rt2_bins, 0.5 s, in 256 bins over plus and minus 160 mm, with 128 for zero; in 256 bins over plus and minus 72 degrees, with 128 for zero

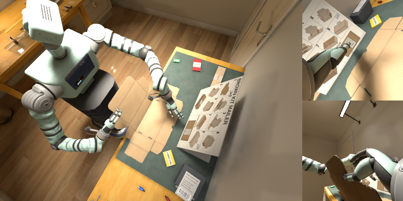R 385 -103 1036, -15 97 -17, 63 23 75, 40, tips 12 13 105, 18 65 106, 3 66 105. L 622 74 934, -6 1 -100, -96 27 6, 25, tips 46 -87 63, 23 -121 81, 4 -128 87. Base. Camera 715 -225 1734, -25 34 -91, 89 46 -7

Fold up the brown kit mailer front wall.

0 128 128 128 128 128 128 129 128 128 128 128 128 128 128 128 128 129 128 128 128 128 130 179 128 128 128 127 131 130 128 130 131 128 128 128
